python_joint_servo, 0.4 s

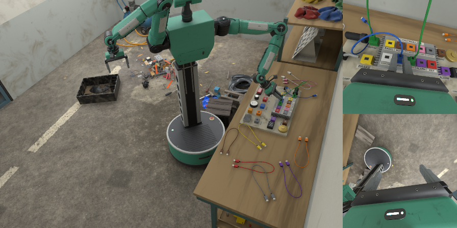R joints 153 -10 103 124 32 64 89, 260 -539 509, 0 0 -100, 0 -100 0, 110. L joints 69 70 -118 113 5 -75 128, 503 513 86, 56 56 -61, 71 -71 1, 15. Torso joints 775. Base. Camera 1817 -521 1471, -72 12 -68, 28 95 -12
right.servo_j([2.663, -0.178, 1.791, 2.156, 0.567, 1.117, 1.546])
right.gripper.move(0.110)
left.servo_j([1.212, 1.221, -2.056, 1.969, 0.095, -1.301, 2.228])
left.gripper.move(0.015)
torso.move(0.775)
base.move(0.000, 0.000, 0.000)

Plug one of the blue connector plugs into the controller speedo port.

right.servo_j([2.661, -0.183, 1.793, 2.154, 0.568, 1.121, 1.551])
left.servo_j([1.199, 1.209, -2.058, 1.945, 0.104, -1.277, 2.234])
left.gripper.move(0.000)
